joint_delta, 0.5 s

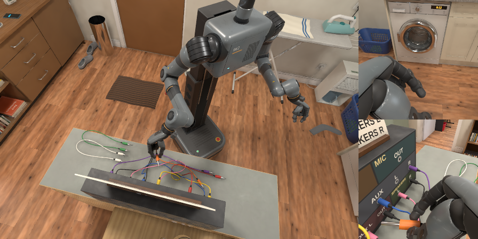R joints -36 13 19 132 -14 -86 121, 268 -561 189, 51 -21 -84, -57 -81 -14, 2, tips 17 34 123, 25 59 124, 6 45 64, -13 42 57. L joints -13 25 -26 126 -19 -81 115, 482 239 167, 48 -30 -83, -35 -93 14, 12, tips 17 -27 123, 25 -66 125, 6 -44 75, -13 -40 67. Torso joints 796. Base. Camera 594 -684 1076, -43 31 -85, 52 85 5

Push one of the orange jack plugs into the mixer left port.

R504497508484496504506498t501505499i500494498m500500500r500500500 L500500500499500500500500t500501500i500500500m500500499r500500500 B500500500
